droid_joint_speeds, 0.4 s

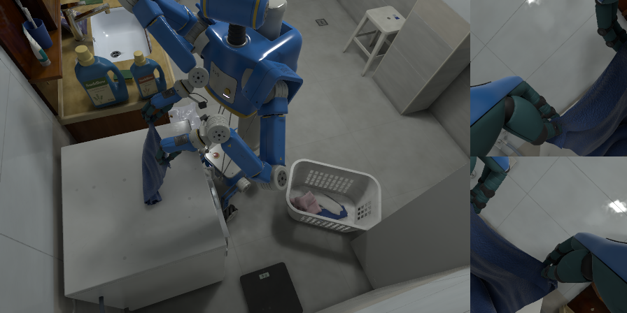R joints 136 34 -100 126 -106 95 -45, 468 16 1072, 44 -15 -88, 84 -28 47, 0, tips 16 55 122, 21 71 125, 4 69 126. L joints 34 45 0 132 51 -83 23, 544 167 1071, 42 -21 -88, -79 39 -47, 0, tips 15 -32 124, 22 -49 125, 2 -47 124. Torso joints 528. Base. Camera 738 655 1909, -38 -34 -86, -72 70 4

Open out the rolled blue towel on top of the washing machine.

[0.00, 0.00, 0.00, 0.00, 0.00, 0.00, 0.00, 1.00, 0.000, 0.000, 0.000, 0.000, 0.000, 0.000, 0.000, 0.000, 0.000, 0.01, 0.00, -0.01, 0.00, -0.01, 0.00, 0.01, 1.00, 0.000, 0.000, 0.000, 0.000, 0.000, 0.000, 0.000, 0.000, 0.000, 0.000, 0.000, 0.000, 0.000]
